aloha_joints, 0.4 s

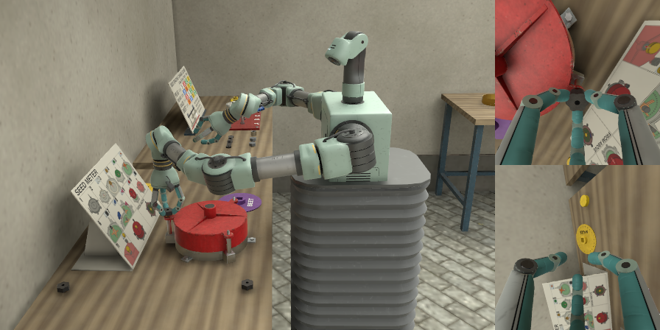R joints 81 66 -80 130 65 -100 -39, 557 -355 235, 79 -21 -58, -35 61 -71, 38, tips 0 -27 147, 23 14 146, -23 13 146. L joints 79 6 -70 58 114 -124 -35, 612 38 117, 0 0 -100, 59 81 0, 24, tips 0 20 145, 17 -11 145, -17 -10 145. Torso joints 374. Base. Camera 255 1487 844, 6 -93 -37, -100 -5 -3
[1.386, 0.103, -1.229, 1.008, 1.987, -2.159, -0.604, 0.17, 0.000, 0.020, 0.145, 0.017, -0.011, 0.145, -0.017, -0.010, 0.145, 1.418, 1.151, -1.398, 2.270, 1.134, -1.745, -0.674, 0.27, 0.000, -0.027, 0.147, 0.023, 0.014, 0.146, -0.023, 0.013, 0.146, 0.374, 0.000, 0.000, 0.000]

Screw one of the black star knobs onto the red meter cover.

[1.326, 0.079, -1.081, 1.014, 1.934, -2.293, -1.634, 0.07, 0.000, -0.007, 0.129, -0.016, 0.009, 0.118, 0.018, 0.009, 0.117, 1.418, 1.151, -1.398, 2.271, 1.134, -1.745, -0.673, 0.26, 0.000, -0.027, 0.146, 0.023, 0.014, 0.146, -0.023, 0.013, 0.146, 0.374, 0.000, 0.000, 0.000]
